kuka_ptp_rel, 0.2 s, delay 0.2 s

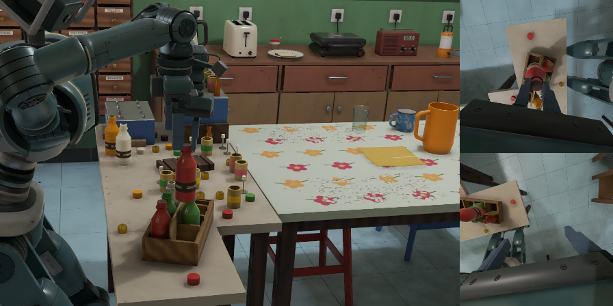R joints 10 118 16 114 -53 100 -151, 306 -371 428, 0 0 -100, 0 -100 0, 110. L joints 115 3 -100 91 -62 76 -26, 373 -89 302, -5 -10 -99, -95 32 1, 23. Torso joints 404. Base. Camera 157 -1558 838, 20 91 -35, 98 -20 5

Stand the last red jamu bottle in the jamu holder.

L: PTP_REL {A1 -0.93, A2 -0.36, A3 -0.77, A4 0.12, A5 -0.92, A6 -0.99, A7 0.29}
L: GRIP(0.0)
